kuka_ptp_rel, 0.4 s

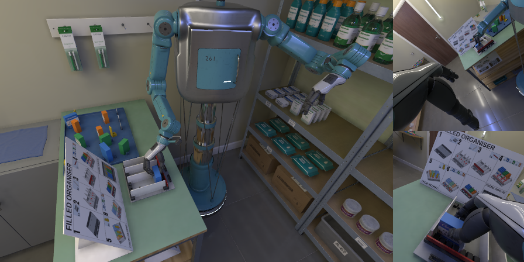R joints -6 12 -14 93 -30 -66 106, 396 -307 86, 36 12 -93, 28 -96 -1, 21, tips 15 29 124, 21 65 125, 4 65 126. L joints 30 58 -9 106 92 -90 -37, 400 329 422, 0 0 -100, -42 91 0, 96, tips 15 12 123, 21 -106 124, 4 -106 125. Torso joints 568. Base. Camera 1044 -264 857, -76 15 -63, 14 99 6

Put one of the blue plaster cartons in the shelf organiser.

R: GRIP(23.4)
R: SET_thumb({thumb_x -0.4, thumb_y -11.6, thumb_z 2.8})
R: SET_index({index_x 0.5, index_y 7.5, index_z 2.1})
R: SET_middle({middle_x -0.4, middle_y 6.0, middle_z 2.0})
